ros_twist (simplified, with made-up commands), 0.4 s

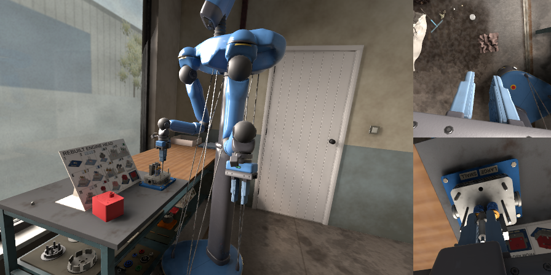R 226 -220 165, -2 -3 -100, 85 52 -3, 14. L 286 471 226, 10 14 -98, 26 -96 -11, 24. Base. Camera 762 862 527, -62 -77 -17, -78 62 8

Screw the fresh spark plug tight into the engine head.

right_twist: {linear: {x: -0.021, y: 0.021, z: -0.082}, angular: {x: 0.04, y: -0.04, z: 0.08}}
right_gripper: {position: 0.000}
left_twist: {linear: {x: 0.000, y: 0.000, z: 0.000}, angular: {x: 0.00, y: 0.00, z: 0.00}}
left_gripper: {position: 0.024}
cmd_vel: {linear: {x: 0.000, y: 0.000}, angular: {z: 0.000}}
